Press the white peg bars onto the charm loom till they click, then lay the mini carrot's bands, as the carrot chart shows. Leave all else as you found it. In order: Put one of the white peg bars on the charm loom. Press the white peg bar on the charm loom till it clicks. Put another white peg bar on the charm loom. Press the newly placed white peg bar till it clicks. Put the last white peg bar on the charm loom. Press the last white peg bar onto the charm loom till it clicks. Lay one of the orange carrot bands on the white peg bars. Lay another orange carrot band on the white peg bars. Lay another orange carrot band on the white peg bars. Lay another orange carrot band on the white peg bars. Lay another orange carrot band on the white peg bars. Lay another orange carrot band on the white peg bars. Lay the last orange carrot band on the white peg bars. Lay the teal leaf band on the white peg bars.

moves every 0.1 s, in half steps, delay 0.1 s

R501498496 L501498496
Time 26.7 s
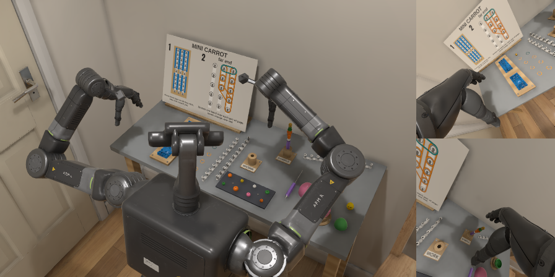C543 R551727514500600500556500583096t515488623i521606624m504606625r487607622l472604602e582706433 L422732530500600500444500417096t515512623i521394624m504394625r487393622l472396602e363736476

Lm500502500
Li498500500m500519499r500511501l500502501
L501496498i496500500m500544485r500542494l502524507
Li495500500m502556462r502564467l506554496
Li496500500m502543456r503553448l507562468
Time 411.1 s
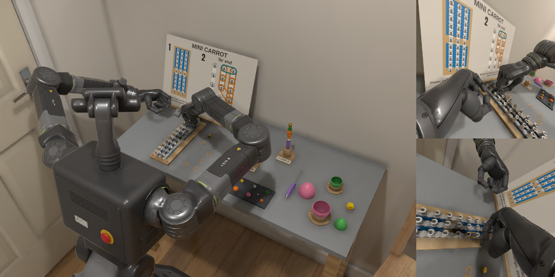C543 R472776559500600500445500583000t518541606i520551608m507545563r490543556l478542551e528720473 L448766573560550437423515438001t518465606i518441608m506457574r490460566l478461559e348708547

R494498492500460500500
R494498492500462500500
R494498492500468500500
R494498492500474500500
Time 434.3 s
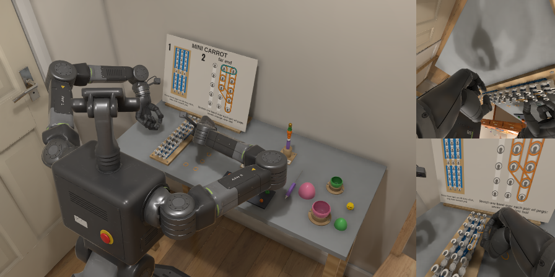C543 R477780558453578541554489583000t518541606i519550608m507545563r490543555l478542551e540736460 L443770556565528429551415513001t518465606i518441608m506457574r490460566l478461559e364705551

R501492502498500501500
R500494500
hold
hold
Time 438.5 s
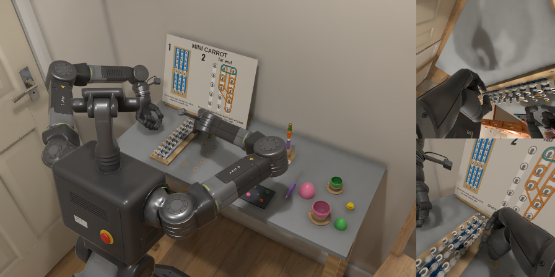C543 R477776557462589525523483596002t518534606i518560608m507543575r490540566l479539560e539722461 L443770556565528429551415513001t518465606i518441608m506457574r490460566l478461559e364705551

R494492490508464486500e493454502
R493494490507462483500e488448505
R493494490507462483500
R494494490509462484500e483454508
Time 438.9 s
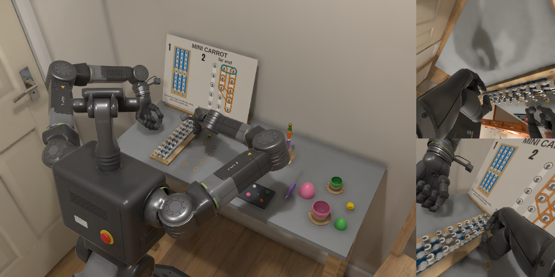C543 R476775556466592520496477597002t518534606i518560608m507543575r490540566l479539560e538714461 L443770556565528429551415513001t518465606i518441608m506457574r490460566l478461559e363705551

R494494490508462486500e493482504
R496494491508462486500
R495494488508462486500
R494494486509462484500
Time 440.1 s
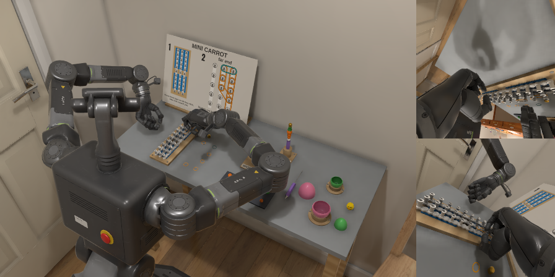C543 R473775551466591524431458559002t518534606i518560608m507543575r490540566l479539560e541739458 L443770556565528429551415513001t518465606i518441608m506457574r490460566l478461559e363705551

R497502495509488505500
hold
R501498498
hold
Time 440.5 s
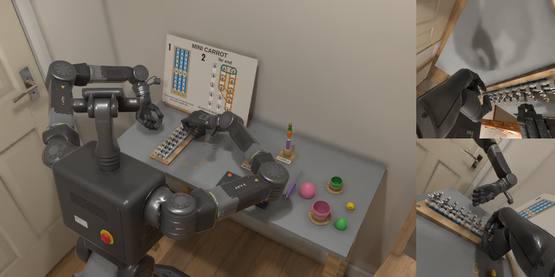C543 R472776551460588527427452549002t518534606i518560608m507543575r490540566l479539560e539746457 L443770556565528429551415513001t518465606i518441608m506457574r490460566l478461559e363705551

hold
R501500498
R501504498
R501508496
R501508496
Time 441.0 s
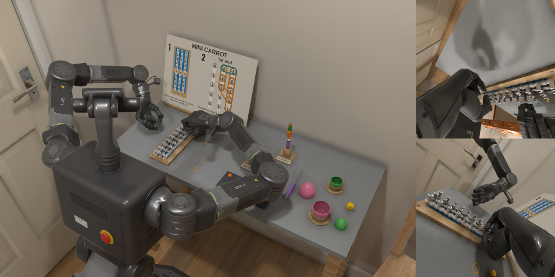C543 R472776551460588527427452549002t518534606i518560608m507543575r490540566l479539560e539747457 L443770556565528429551415513001t518465606i518441608m506457574r490460566l478461559e363705551

R501506496e500500500
R501506498e499498502
R501506498
R499506496
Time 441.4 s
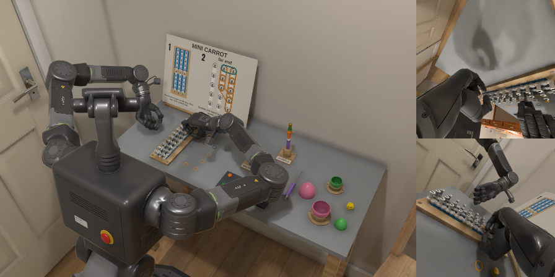C543 R472779551460588527427452549002t518534606i518560608m507543575r490540566l479539560e539747457 L443770556565528429551415513001t518465606i518441608m506457574r490460566l478461559e363705551

R499504496
Ri500499500
R501500498
hold
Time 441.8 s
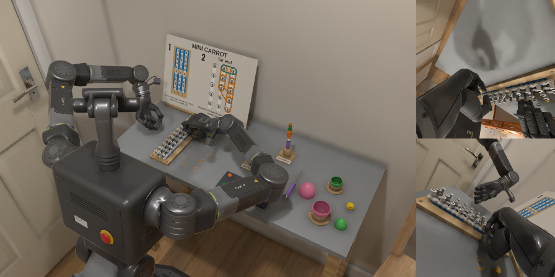C543 R472780551460588527428452549002t518534606i518559608m507543575r490540566l479539560e539747457 L443770556565528429551415513001t518465606i518441608m506457574r490460566l478461559e363705551

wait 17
Ri500499499
hold
hold
hold
hold
hold
hold
Ri500500501
hold
hold
hold
hold
hold
hold
hold
hold
hold
Ri500500499
hold
hold
hold
hold
hold
hold
hold
Ri500500501
hold
hold
hold
Ri499500500
hold
hold
hold
R501486498t500499500i499502500
R501476498i499503500
R501468498
R499470496t500499500i500500499
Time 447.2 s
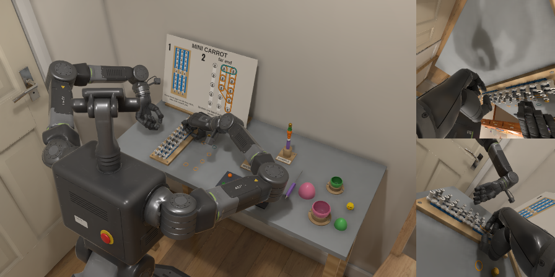C543 R472778551460588527427452549003t518534606i518561608m507543575r490540566l479539560e539746457 L443770556565528429551415513001t518465606i518441608m506457574r490460566l478461559e363705551

R501472496499502498500
R503476497497506497500i500499500
R505482495492512492500
R507488491485518487500
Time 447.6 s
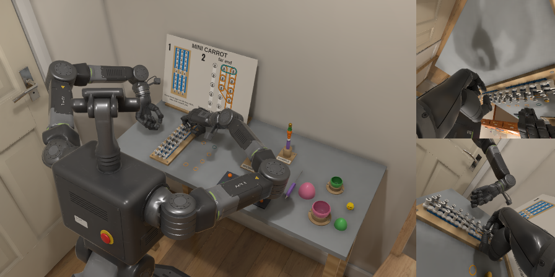C543 R472773551461588526428453551004t518533606i518561607m507543575r490540566l479539560e540742457 L443770556565528429551415513001t518465606i518441608m506457574r490460566l478461559e363705551

R509492490482524483500e507416504
R511494491480526482500e502408507
R513492491480526482500
R511494491478526481500
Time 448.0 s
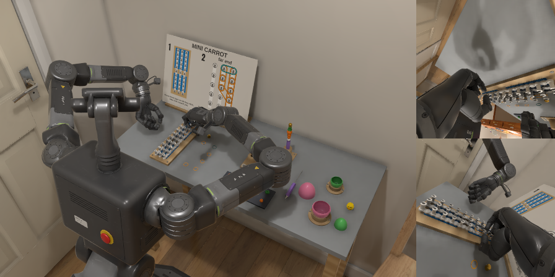C543 R474772549474594521432467566004t518533606i518561608m507543575r490540566l479539560e542727457 L443770556565528429551415513001t518465606i518441608m506457574r490460566l478461559e363705551

R513492491479526480500 L501496498
R511492491479528480500
R513494491480528482500
R513498489481530484500
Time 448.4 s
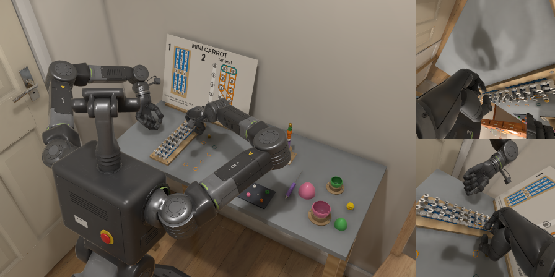C543 R477771548490599510443486581004t518533606i518561608m507543575r490540566l479539560e538711460 L443770556565528429551415513001t518465606i518441608m506457574r490460566l478461559e363705551

R518510486487532488500e475446508
R523520484493536494500e482452499
R526528482501538498500
R526528482502538501500
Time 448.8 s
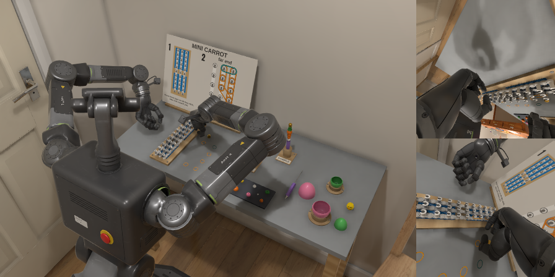C543 R481773545499600501461499592004t518533606i518561608m507543575r490540566l479539560e534700461 L443770556565528429551415513001t518465606i518441608m506457574r490460566l478461559e364705551

R521526485504530501500
R518520488504524501500
R508510492502514501500
hold
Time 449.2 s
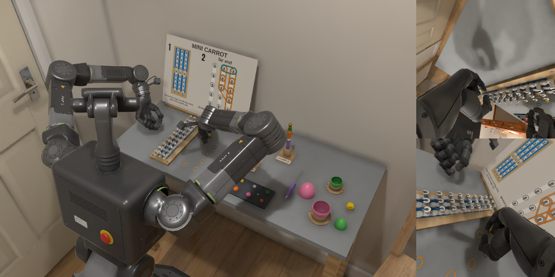C543 R486779543499600504482496598004t518533606i518561608m507543575r490540566l479539560e534698460 L443770556565528429551415513001t518465606i518441608m506457574r490460566l478461559e364705551

hold
hold
hold
R501514496
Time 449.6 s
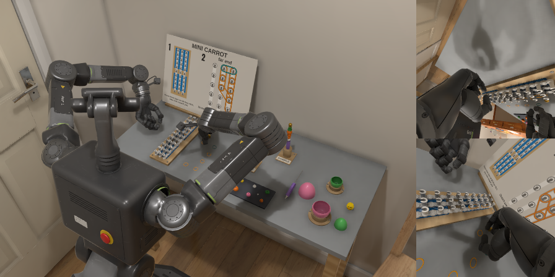C543 R486779543499600504484496599004t518533606i518561608m507543575r490540566l479539560e534698460 L443770556565528429551415513001t518465606i518441608m506457574r490460566l478461559e364705551

R499526496
R499530496e499516510
R499520498
R499514498
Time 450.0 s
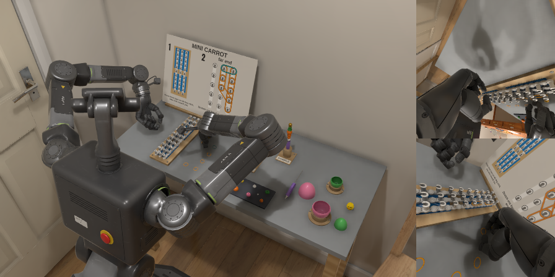C543 R486784542499600503484497599004t518533606i518561608m507543575r490540566l479539560e534701461 L443770556565528429551415513001t518465606i518441608m506457574r490460566l478461559e364705551

R499508496
R501508496
R501508498
hold
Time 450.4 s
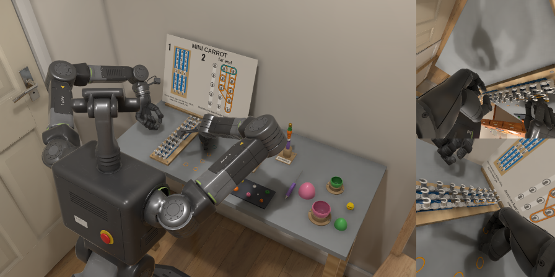C543 R486786542499600504484496599004t518533606i518561608m507543575r490540566l479539560e535702461 L443770556565528429551415513001t518465606i518441608m506457574r490460566l478461559e363705551

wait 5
R501500496t500500501
hold
R501502498
R501502498
hold
hold
Ri500501500
hold
hold
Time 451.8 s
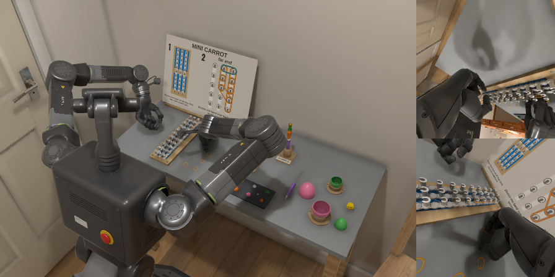C543 R486787542499600504484496599004t518533606i518561607m507543575r490540566l479539560e535703462 L443770556565528429551415513001t518465606i518441608m506457574r490460566l478461559e364705551

Rt500504500i501496500
hold
Ri500495500
Rt500502500i500495500
Ri500495500
Rt500501500i501495500
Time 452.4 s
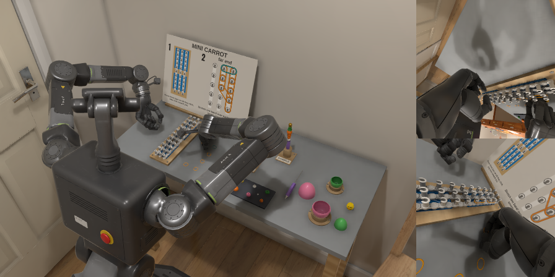C543 R486787543499600504484496599000t518537606i518557608m507543575r490540566l479539560e535703462 L443770556565528429551415513001t518465606i518441608m506457574r490460566l478461559e364705551

Rt500502500i501495500
Rt500503500i501495500
Rt500504500
Rt500504500i499500500
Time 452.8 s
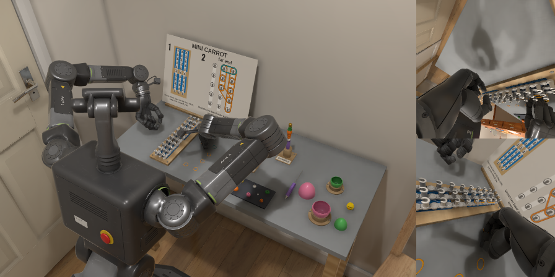C543 R486787543499600504484496599000t518539606i519553608m507543575r490540566l479539560e535703462 L443770556565528429551415513001t518465606i518441608m506457574r490460566l478461559e363705551

Rt500504500
Rt500504500
Rt500504500
Rt500500499i500499500
Rt501502498i501497498m500500499r500500499l500500499
Rt501504497i501494497m500500497r500500497l500500497
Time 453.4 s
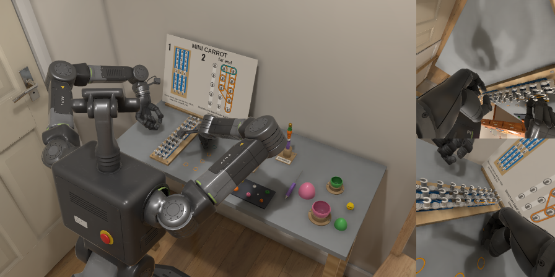C543 R485786542499600504484496599000t517543607i519554608m507544575r490540566l479539560e535703462 L443770556565528429551415513001t518465606i518441608m506457574r490460566l478461559e364705551

Rl501500497
Rm500500497r500500497
Rm500500497r500500497l501501497
Rm500500497
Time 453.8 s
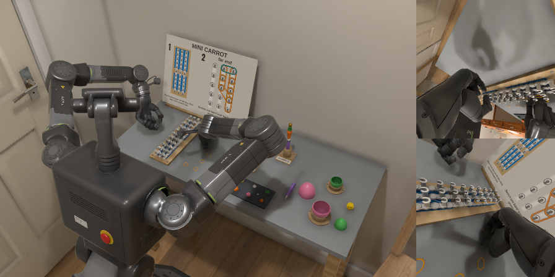C543 R485787542499600504484496599000t518543606i519554608m507544571r490540563l479539557e535703462 L443770556565528429551415513001t518465606i518441608m506457574r490460566l478461559e364705551

Rm500500497r500500497
Rm500500497r500500497l500500498
Rm500500497l500500498
Rm500500497r500501497l500500498
Rm500500497l500501498
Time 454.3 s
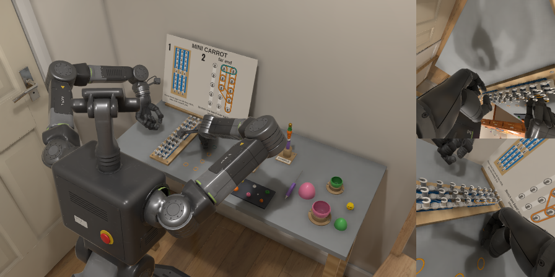C543 R485787542499600504484496599000t518543606i519553608m507544567r490540559l479540554e535703462 L443770556565528429551415513001t518465606i518441608m506457574r490460566l478461559e364705551

Rm500500497
Rm500501498r499501499
R501500496i501496498r499502499l500501499
R501496496t501503498r499502500l500501500
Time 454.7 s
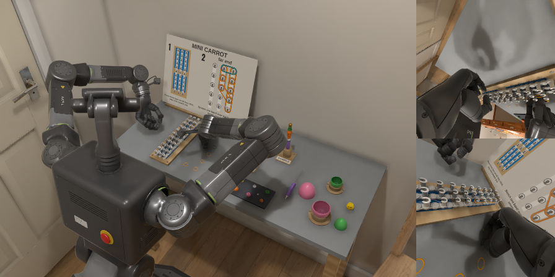C543 R485787542499600504484496599000t518543606i519553608m507544563r490541557l479541552e535703462 L443770556565528429551415513001t518465606i518441608m506457574r490460566l478461559e364705551

R501490496t500503499m500500501r500501501l500500501
R501482496i500497499m500500502r500500502
R501474498t500502499m500499503r500499502l501499502
R501466498m499499503r500499503l501499502
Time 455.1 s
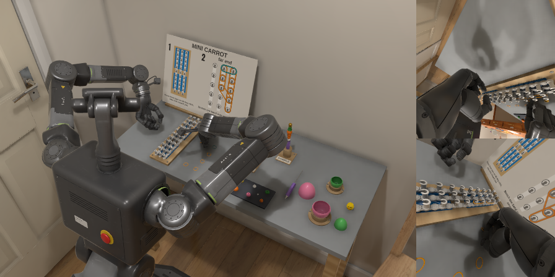C543 R486785542499600503484496599000t517542607i519554608m507545564r490542558l478541552e535702461 L443770556565528429551415513001t518465606i518441608m506457574r490460566l478461559e363705551

R501456498m499499503l501499502
R501452496i500498499e493468490
R501454496m500500502r500500501l500500501e493466488
R501470498r500500501l500500501
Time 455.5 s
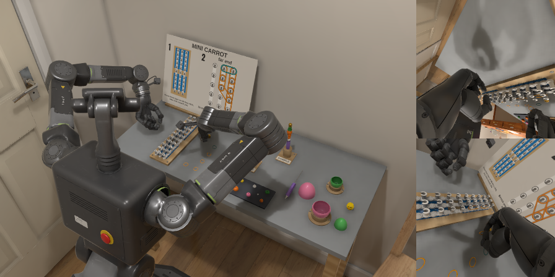C543 R486776542499600504484496599000t517542607i519554608m506543568r490541560l479540555e534697459 L443770556565528429551415513001t518465606i518441608m506457574r490460566l478461559e363705551

Rm500500502
R501498498r500500501
hold
Rl501500501
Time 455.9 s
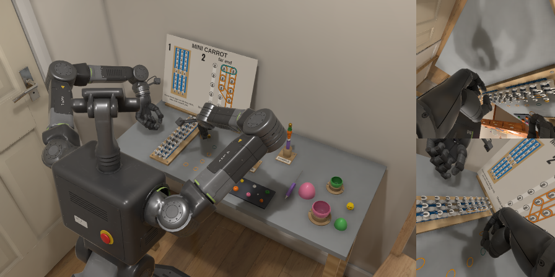C543 R486774542499600504484496599000t517542607i519554608m506543569r490541561l478540555e533694458 L443770556565528429551415513001t518465606i518441608m506457574r490460566l478461559e364705551

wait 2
R499498504500508500500
R495496511500518500500
R491496518500526500500
R490496522500532500500
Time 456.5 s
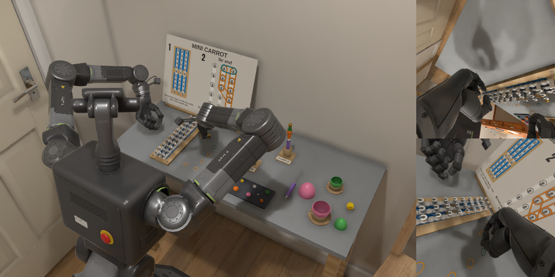C543 R485774543500600503490497599000t517542607i519554608m506543569r490541562l479540556e532694460 L443770556565528429551415513001t518465606i518441608m506457574r490460566l478461559e364705551

R489496524500536500500
R489496526498538499500
R489496526498538501500
R489496526499536502500e471518538
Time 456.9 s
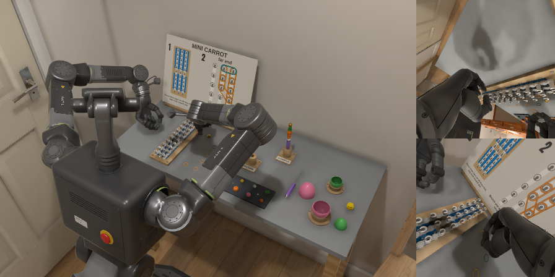C543 R483774548500600503513497599000t517542607i519554608m506543569r490541562l479540556e526694466 L443770556565528429551415513001t518465606i518441608m506457574r490460566l478461559e363705551

R489496524500538500500e469518537
R489496524498538499500
R489494526498538499500
R489494526500536500500
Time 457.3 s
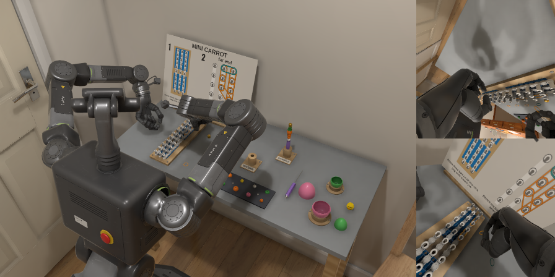C543 R481773554500600501538499592000t517542607i519554608m506543569r490541562l479540556e520696473 L443770556565528429551415513001t518465606i518441608m506457574r490460566l478461559e364705551

R489496526500536500500
R489496524500534500500
R493496519498530499500
R494496513500522500500e477528525
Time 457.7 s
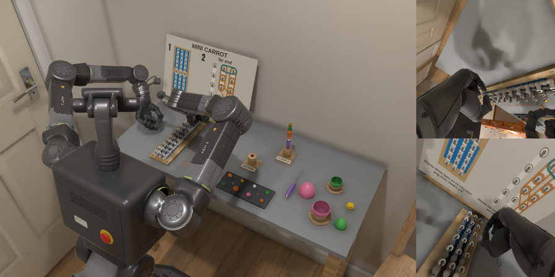C543 R478773560500600501560500580000t517542607i519554608m506543569r490541562l479540556e511698480 L443770556565528429551415513001t518465606i518441608m506457574r490460566l478461559e364705551

R498496508500514500500
hold
hold
hold
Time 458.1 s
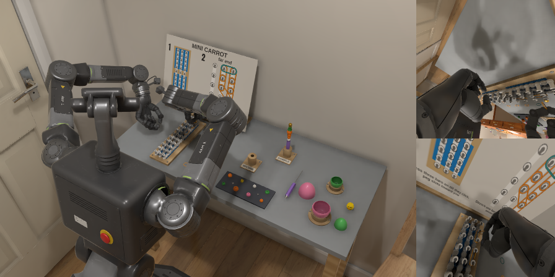C543 R478772562500600500569500573000t517542607i519554608m506543569r490541562l479540556e508701483 L443770556565528429551415513001t518465606i518441608m506457574r490460566l478461559e364705551

hold
R497504497
R492508498e500520506
R492512498e502528509
R496510499e505526505
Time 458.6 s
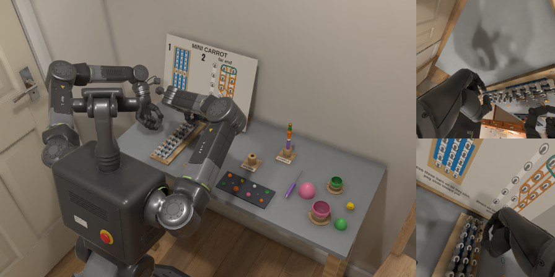C543 R477773562500600500568500573000t517542607i519554608m506543569r490541562l479540556e508702483 L443770556565528429551415513001t518465606i518441608m506457574r490460566l478461559e364705551

R499508496e505524505
R498506493e508522502
R497502489e508518500
R494500486e506512500
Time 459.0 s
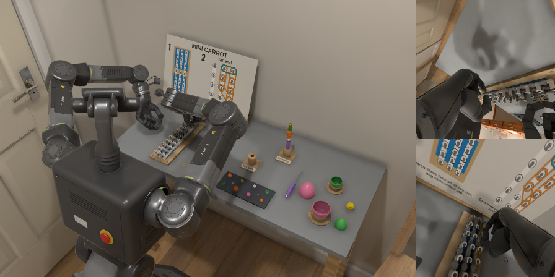C543 R476776562500600500568500573000t517542607i519554608m506543569r490541562l479540556e509707484 L443770556565528429551415513001t518465606i518441608m506457574r490460566l478461559e364705551

R494498486e504508499
R494498486
R493496488
R494498486
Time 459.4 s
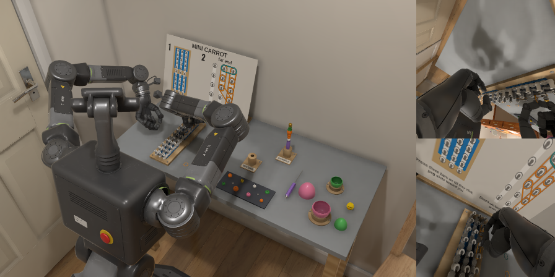C543 R475776559500600500568500573000t517542607i519554608m506543569r490541562l479540556e510708484 L443770556565528429551415513001t518465606i518441608m506457574r490460566l478461559e364705551

R495498486
R495498488
R494496490500498500500
R493498490500496500500
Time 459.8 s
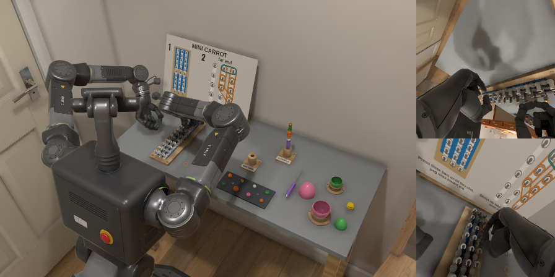C543 R474776557500600500568500573000t517542607i519554608m506543569r490541562l479540556e511708483 L443770556565528429551415513001t518465606i518441608m506457574r490460566l478461559e364705551

R493498490500494500500
R493498490500494500500
hold
R497496495
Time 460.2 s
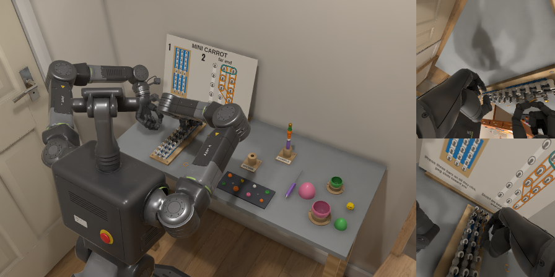C543 R472776556500600500566500575000t517542607i519554608m506543569r490541562l479540556e511708483 L443770556565528429551415513001t518465606i518441608m506457574r490460566l478461559e364705551

hold
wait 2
R499498498505500497500t500502499r500499501
R499498498508500492500t500501499m500501501
R499498496513500489500
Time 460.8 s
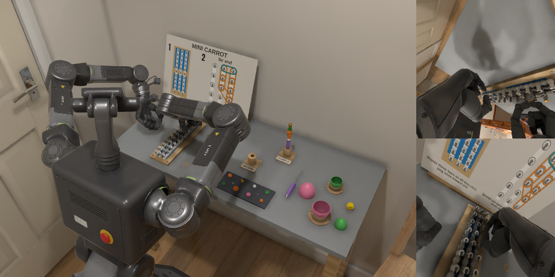C543 R472776556501600501566499575000t517542607i519554608m506543569r490541562l479540556e511708483 L443770556565528429551415513001t518465606i518441608m506457574r490460566l478461559e364705551

R499496496516500488500i500498499m500500502r500500501l500499501e495504505
R499496496516500488500e496512505
R499498496511500489500
hold
